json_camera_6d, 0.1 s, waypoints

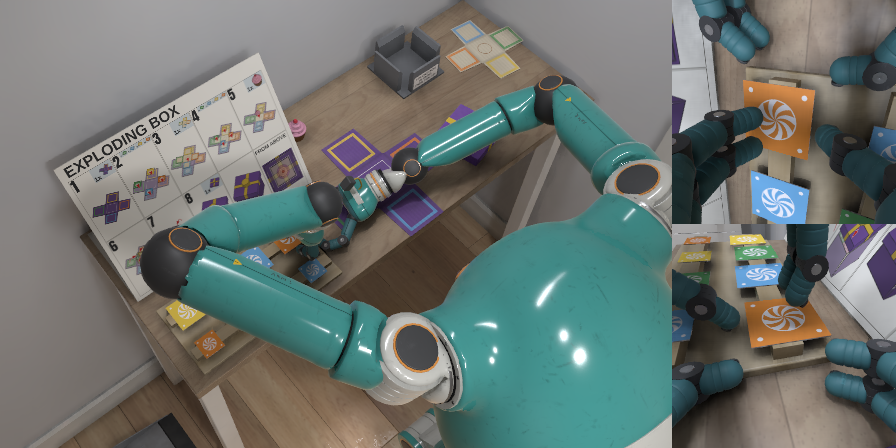R -55 10 1431, -85 52 8, -45 -79 41, 50, tips 0 -34 131, 12 33 132, -12 33 132. L -84 23 1389, -25 23 94, 58 81 -5, 36, tips 0 30 146, 12 -22 147, -12 -22 147. Base. Camera 2021, 0 -52 -85
{"right": {"position": [-0.055, 0.010, 1.431], "rotation": [-0.276, -0.312, -0.909, -0.451, -0.793, 0.410], "gripper": 0.050, "thumb": [0.000, -0.034, 0.131], "index": [0.012, 0.033, 0.132], "middle": [-0.012, 0.033, 0.132]}, "left": {"position": [-0.084, 0.023, 1.389], "rotation": [0.774, -0.534, 0.340, 0.582, 0.812, -0.047], "gripper": 0.036, "thumb": [0.000, 0.030, 0.146], "index": [0.012, -0.022, 0.147], "middle": [-0.012, -0.022, 0.147]}, "base": [0.000, 0.000, 0.000]}

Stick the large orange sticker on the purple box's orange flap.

{"right": {"position": [-0.053, 0.015, 1.440], "rotation": [-0.278, -0.297, -0.914, -0.452, -0.799, 0.397], "gripper": 0.053, "thumb": [0.000, -0.036, 0.133], "index": [0.012, 0.033, 0.132], "middle": [-0.012, 0.033, 0.132]}, "left": {"position": [-0.084, 0.023, 1.389], "rotation": [0.778, -0.531, 0.336, 0.578, 0.815, -0.049], "gripper": 0.031, "thumb": [0.000, 0.025, 0.145], "index": [0.012, -0.023, 0.147], "middle": [-0.012, -0.023, 0.147]}, "base": [0.000, 0.000, 0.000]}
